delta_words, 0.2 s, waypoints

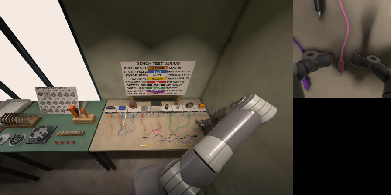R 533 899 488, 0 100 3, 2 -3 100, 30, tips 0 -28 158, 30 125 157, 0 25 160, -30 125 157. Base. Camera 907, 0 68 73, 100 0 0

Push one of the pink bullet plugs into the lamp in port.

R down 4 away 1 tipaway 0 close 6t500502500i500500500m500496500r500500500 B500500500
